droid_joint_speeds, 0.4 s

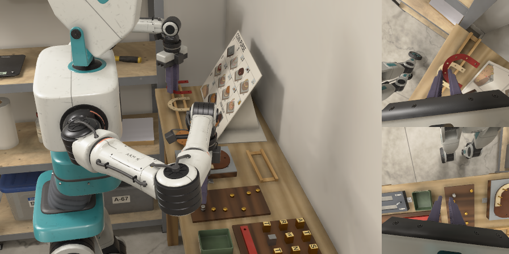R joints 101 58 -96 130 -84 89 -91, 343 -216 97, 0 0 -100, 30 95 0, 22. L joints 97 86 -95 107 90 -91 -30, 376 464 79, 0 1 -100, 78 63 0, 17. Torso joints 385. Base. Camera 102 -1215 957, 17 83 -53, 98 -20 0

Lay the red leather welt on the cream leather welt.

[-0.01, 0.00, 0.02, 0.00, 0.00, 0.01, 0.00, 0.83, 0.26, -0.36, -0.30, 0.49, 0.07, 0.10, 0.83, 1.00, -0.003, 0.000, 0.000, 0.000]
